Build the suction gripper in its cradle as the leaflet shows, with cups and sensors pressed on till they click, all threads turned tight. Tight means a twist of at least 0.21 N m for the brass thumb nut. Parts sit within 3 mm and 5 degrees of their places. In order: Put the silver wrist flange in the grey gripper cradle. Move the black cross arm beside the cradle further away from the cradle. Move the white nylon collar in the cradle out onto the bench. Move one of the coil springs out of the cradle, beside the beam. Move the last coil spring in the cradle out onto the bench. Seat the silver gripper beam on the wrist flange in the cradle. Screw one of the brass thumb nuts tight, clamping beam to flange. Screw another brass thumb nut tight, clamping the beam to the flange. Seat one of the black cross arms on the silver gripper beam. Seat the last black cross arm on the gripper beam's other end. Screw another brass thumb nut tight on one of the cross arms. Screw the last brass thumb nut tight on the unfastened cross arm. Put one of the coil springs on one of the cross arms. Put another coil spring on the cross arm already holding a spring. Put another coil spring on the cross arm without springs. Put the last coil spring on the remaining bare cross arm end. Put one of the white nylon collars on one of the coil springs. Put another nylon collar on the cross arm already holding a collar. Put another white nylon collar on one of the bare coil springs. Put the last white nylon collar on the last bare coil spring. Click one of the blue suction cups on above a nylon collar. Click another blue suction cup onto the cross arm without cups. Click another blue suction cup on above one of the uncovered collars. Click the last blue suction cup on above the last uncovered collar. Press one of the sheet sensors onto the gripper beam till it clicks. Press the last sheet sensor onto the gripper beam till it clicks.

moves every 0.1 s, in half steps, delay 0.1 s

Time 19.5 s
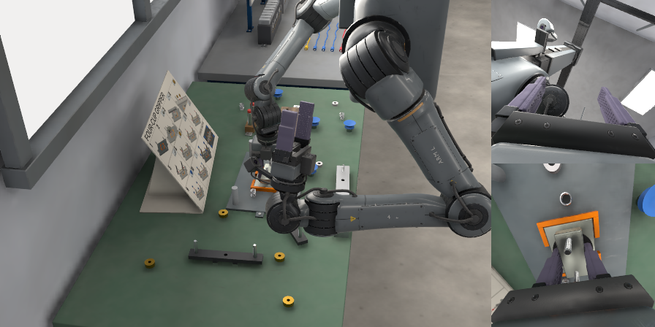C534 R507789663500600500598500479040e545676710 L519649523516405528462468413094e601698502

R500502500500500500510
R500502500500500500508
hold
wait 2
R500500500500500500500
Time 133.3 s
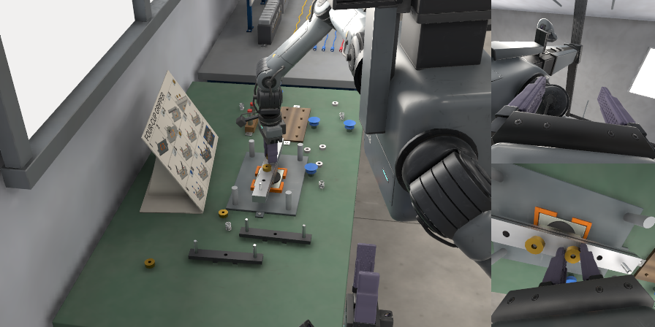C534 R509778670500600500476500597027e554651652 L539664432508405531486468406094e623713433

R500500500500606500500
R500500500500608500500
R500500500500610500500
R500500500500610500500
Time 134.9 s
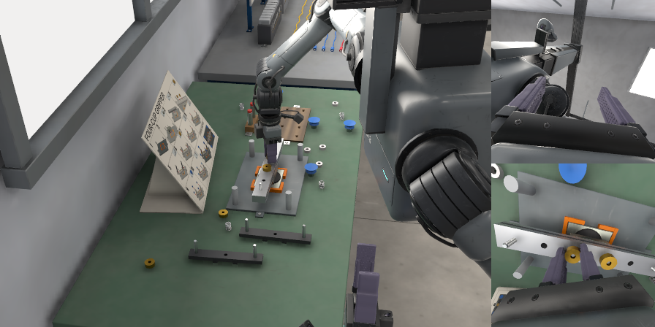C534 R509778670500600500510500400027e554651652 L539664432508405531486468406094e623713433

R500498500500534500500
R500498500500512500500
hold
hold
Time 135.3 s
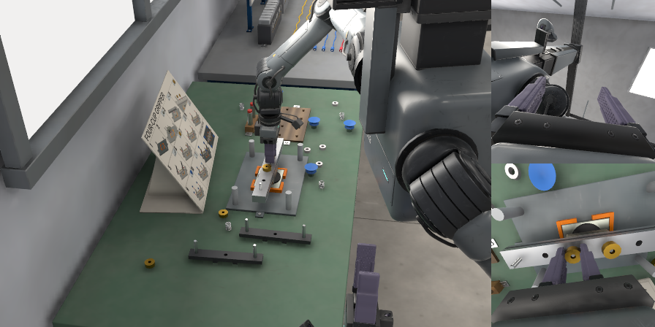C534 R509778670500600500481500402027e554650652 L539664432508405531486468406094e623713433

hold
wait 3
R498498501500512500500
R498498501500524500500
R500498500500528500500
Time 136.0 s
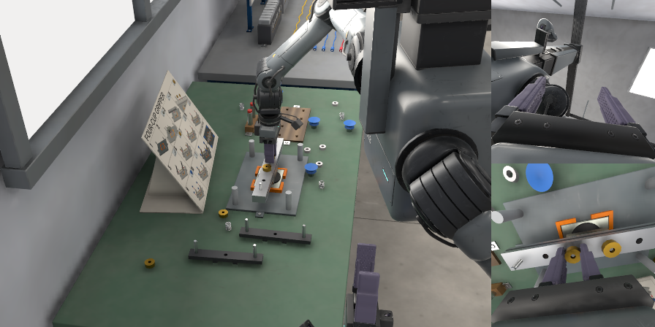C534 R509778670500600500476500403027e554651652 L539664431508405531486468406094e623713433

R500498500500526500500
R500498500500518500500
hold
hold
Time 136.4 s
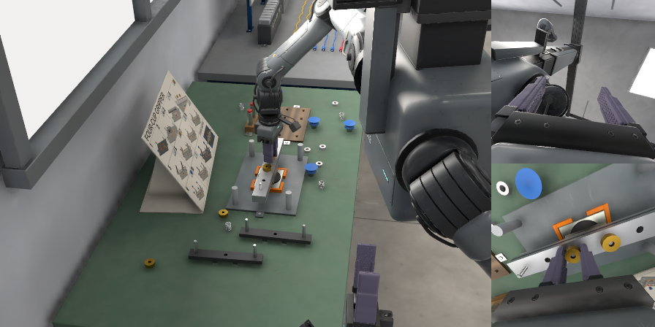C534 R509778670500600500461500408027e554650652 L539664432508405531486468406094e623713433

R500498500500512500500
R500498500500522500500
R498498501500526500500
R498498501500526500500
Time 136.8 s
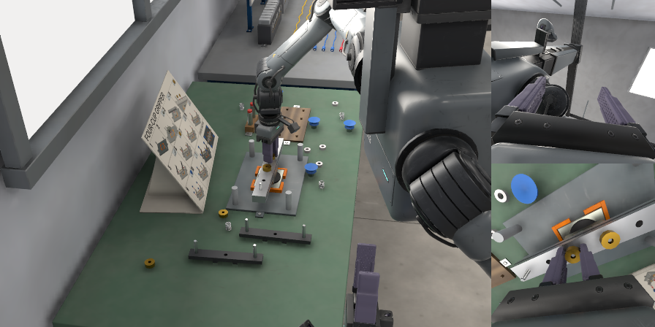C534 R509778670500600500451500413026e554650652 L539664432508405531486468406094e623713433

R500498500500516500500
hold
hold
R500498500500514500500
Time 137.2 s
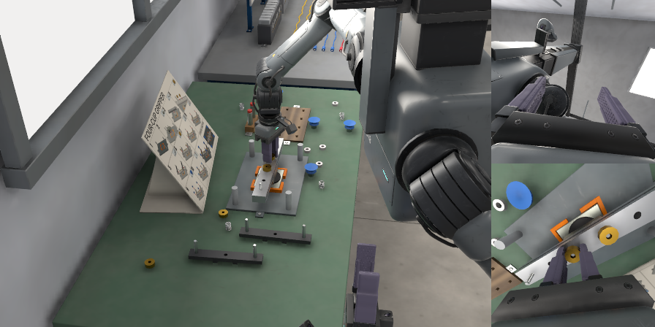C534 R509778670500600500443500418025e554650652 L539664432508405531486468406094e623713433

R500498500500524500500
R500498500500528500500
R500498500500528500500
R500498500500518500500
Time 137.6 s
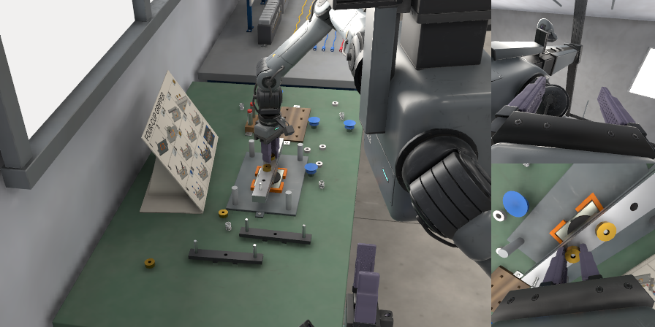C534 R509778670500600500431500428025e554650652 L539664432508405531486468406094e623713433

hold
hold
R498498501500516500500
R498498501500528500500
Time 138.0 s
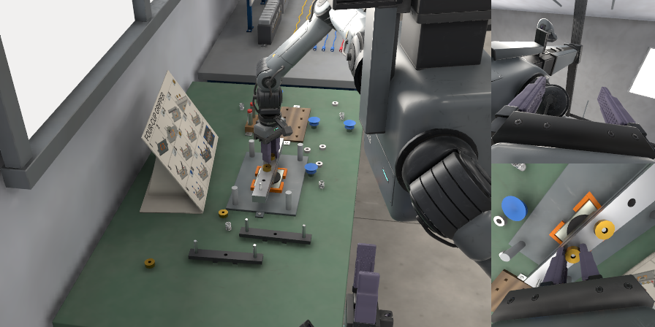C534 R509778670500600500427500432026e554650652 L539664432508405531486468406094e623713433

R500498500500530500500
R500498500500528500500
R500500500500518500500
hold
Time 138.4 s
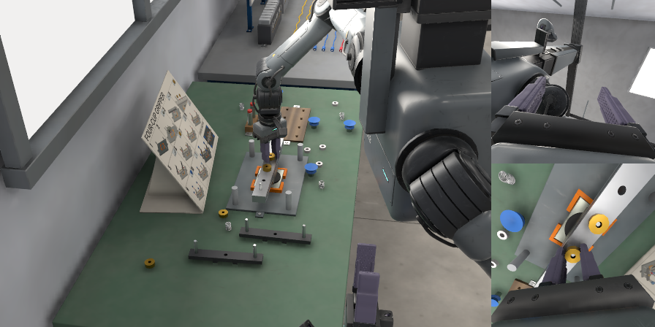C534 R509778670500600500415500447027e554650652 L539664432508405531486468406094e623713433

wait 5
R500502500
hold
hold
R500502500500512500500
R500502500500524500500
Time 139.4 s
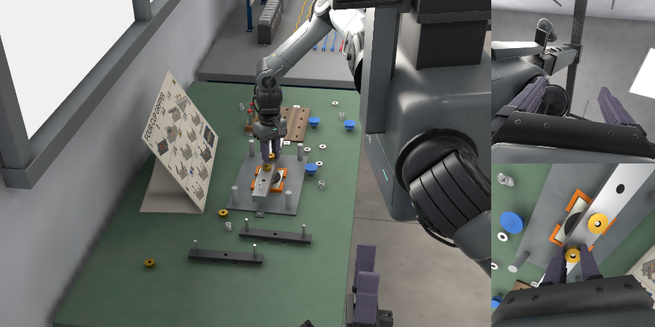C534 R509778670500600500414500449027e554651652 L539664432508405531486468406094e623713433

R500502500500530500500
R502502499500528500500
R502500499500516500500
hold
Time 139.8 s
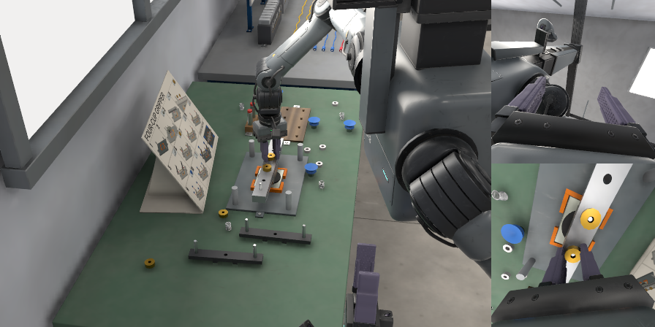C534 R509778670500600500406500466027e554651652 L539664432508405531486468406094e623713433

R500500500500502500500
hold
hold
R500500500500500500510
R500500500500500500507
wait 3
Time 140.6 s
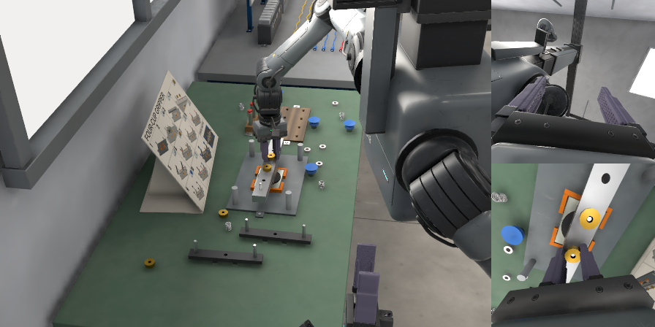C534 R509778670500600500406500467032e554651652 L539664432508405531486468406094e623713433

hold
R499486496
R500458490500498500500
R500452462500484500508e508450501
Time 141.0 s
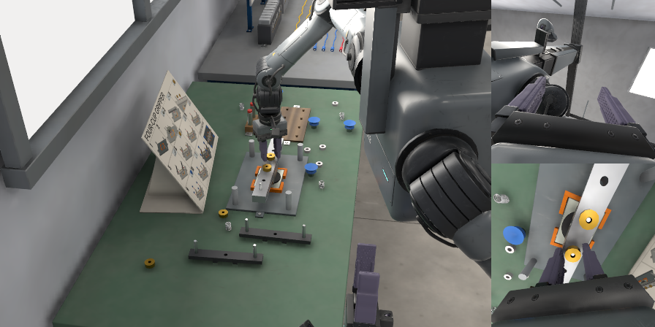C534 R509775669500600500406500467034e554649652 L539664431508405531486468406094e623713433

R502468416500466500500e510466500
R502488382499454498500
R502498372499450498500
R500502373500450500500
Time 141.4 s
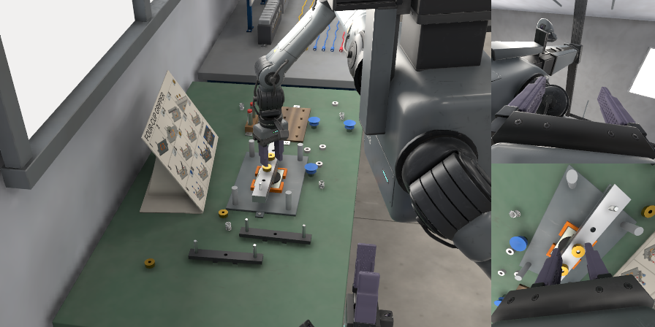C534 R509769650500600500418501443042e556641652 L539664431508405531486468406094e623713433

R500504373498450501500
R502506372497450500500
R500508373500450500500
R500512376500450500500
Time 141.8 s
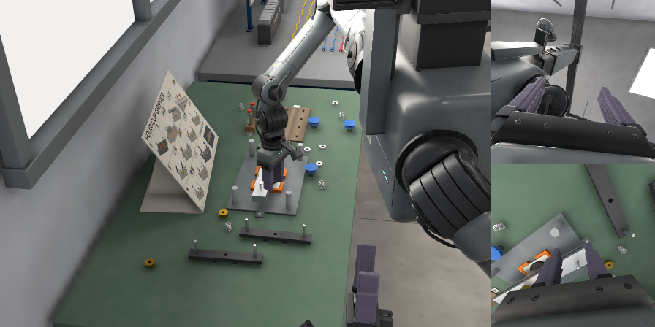C534 R510770621500600500446500416042e554647652 L539664432508405531486468406094e623713433

R500516379500452500500
R502524403500462500500
R499536439500476500500
R501532473500488500500
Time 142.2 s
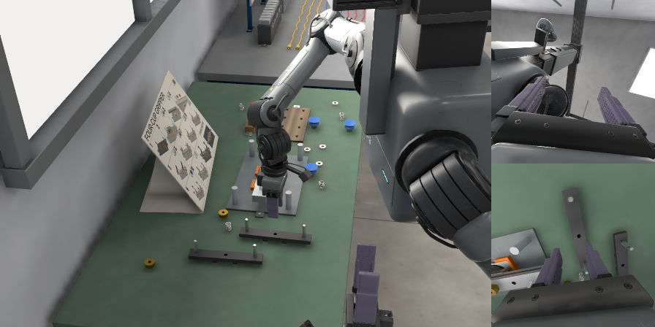C534 R510775598500600500476500403042e550665649 L539664431508405531486468406094e623713433

R501516492
hold
hold
hold
R500520500499502498500
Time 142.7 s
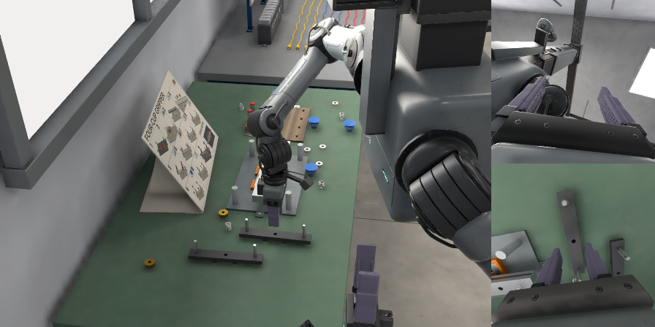C534 R510778596500600500479500402042e549671647 L539664432508405531486468406094e623713433

R497540500
R497548497500502500500
R499548498
R500546500
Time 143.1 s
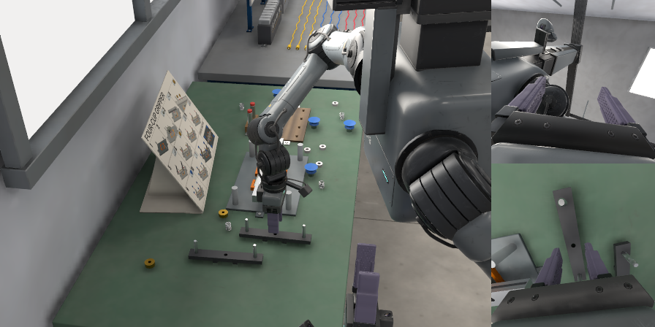C534 R509785596500600500478500402042e549676646 L539664432508405531486468406094e623713433

R500538500
R500522500
R500506500
hold
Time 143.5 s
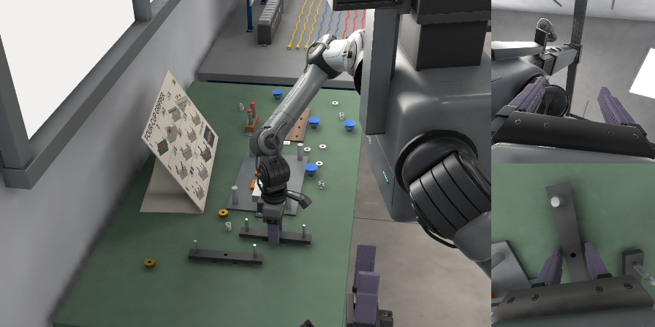C534 R509794595500600500478500402042e549681644 L539664432508405531486468406094e623713433

R500498500500500500460
R500500500500500500460
R500500500500500500460
hold
hold
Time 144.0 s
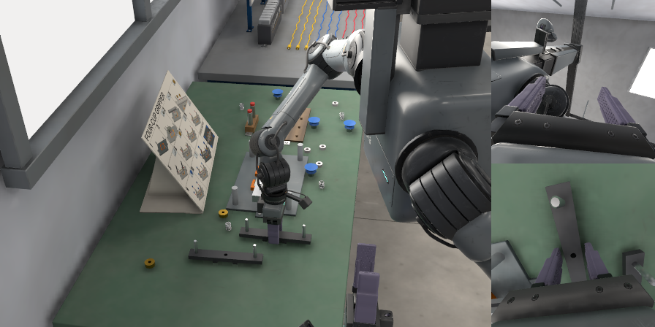C534 R509793596500600500478500402042e549681644 L539664432508405531486468406094e623713433

R500500500500500500465
hold
hold
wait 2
R496474508
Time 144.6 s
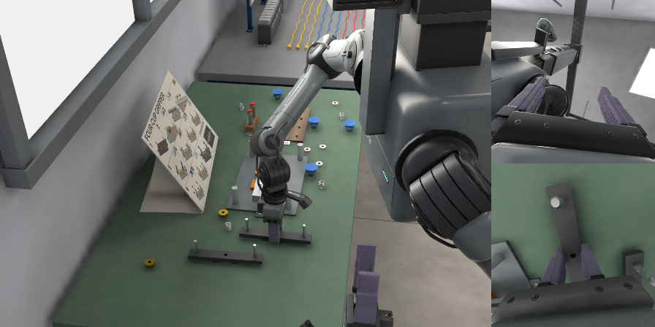C534 R509793596500600500478500402030e549681644 L539664432508405531486468406094e623713433

R493446523
R485430551
R481424575500498500500
R479422589
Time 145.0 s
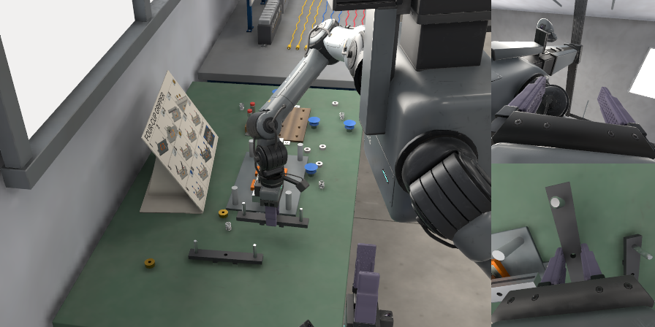C534 R507782603500600500478500402030e549672647 L539664431508405531486468406094e623713433

R477426596
R477436596
R478452590
R484490562
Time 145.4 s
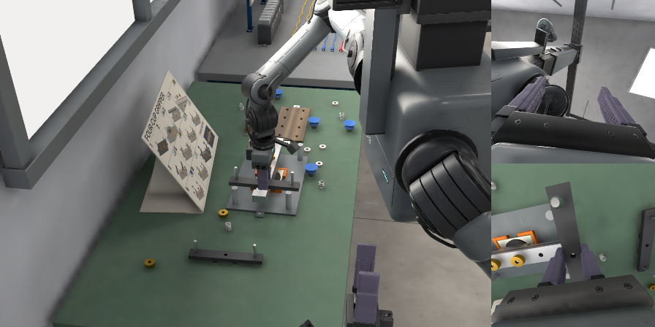C534 R502766624500600500479500402030e553652651 L539664432508405531486468406094e623713433

R491522530
R499524508
R500508503
hold
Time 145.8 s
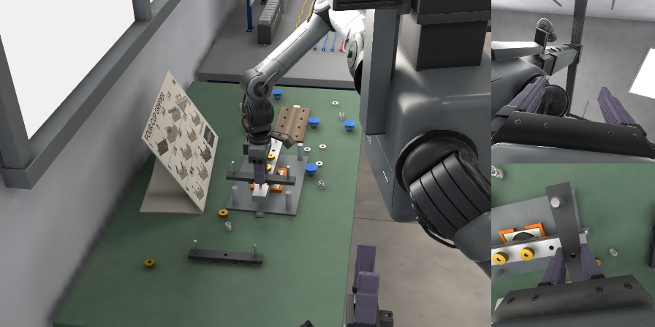C534 R501769631500600500479500402030e553651652 L539664431508405531486468406094e623713433

hold
R500500500
R500504500
R500508500
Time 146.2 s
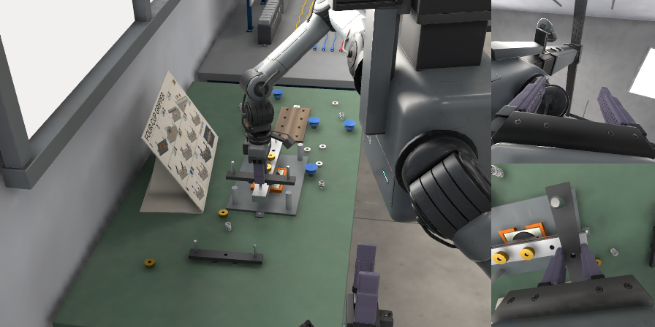C534 R501769631500600500479500402030e553651652 L539664432508405531486468406094e623713433

R499510498
R497510500
R498510501
R500510500
